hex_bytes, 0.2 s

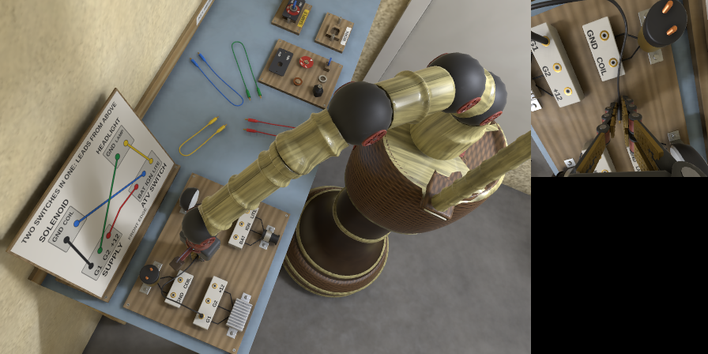R -1 1196 271, 0 100 0, -80 0 60, 9. Base. Camera 2127, 14 91 39, 99 -15 0

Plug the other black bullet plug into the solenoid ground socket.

800800800800800800FFF800800800
